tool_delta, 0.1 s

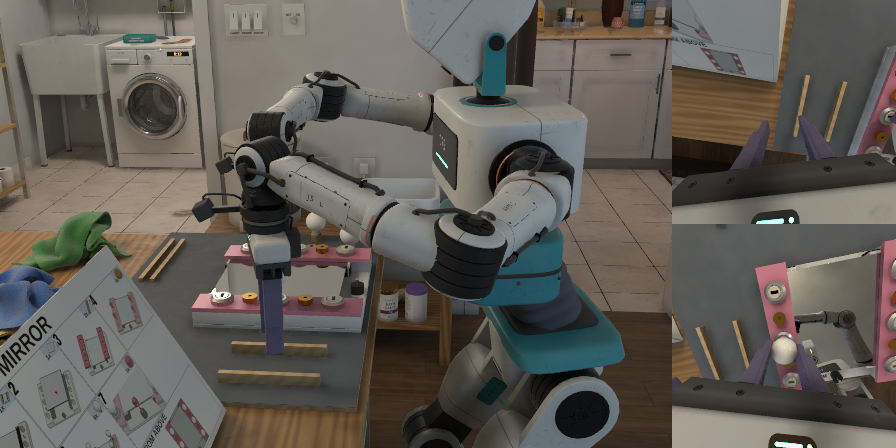R -115 546 1217, 0 100 0, 42 0 91, 43. L -104 532 977, 0 100 0, -20 0 98, 54. Base. Camera 651, -1 35 94, 100 2 0

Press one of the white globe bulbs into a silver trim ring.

R500500501500500500491 L500500500500500500500 B500500500
